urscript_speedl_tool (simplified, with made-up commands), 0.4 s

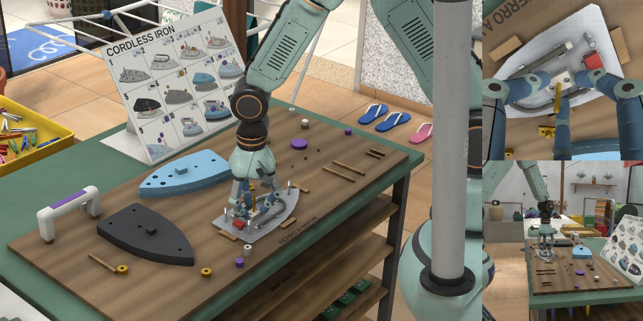R 22 860 1286, 1 100 2, -98 1 21, 31, tips 0 -24 146, 21 12 145, -20 11 146. Base. Camera 912, 0 50 86, 100 0 0

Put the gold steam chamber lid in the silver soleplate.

speedl(in_tool([-0.066, 0.019, -0.150, 0.00, 0.02, 0.03]), a=5)
rq_move(195)
set_thumb([0.000, 0.002, 0.002])
set_index([-0.002, -0.001, 0.002])
set_middle([0.001, -0.001, 0.002])
set_base([0.000, 0.000, 0.000])
